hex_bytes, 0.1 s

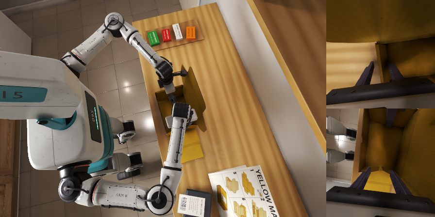R 21 908 212, 1 100 2, 96 -2 28, 72. L -33 965 423, 6 100 2, 27 0 -96, 50. Base. Camera 1852, -7 94 32, 100 8 0

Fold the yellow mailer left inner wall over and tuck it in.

8008008008008008006C77F77E77F3800800800EB7800800800
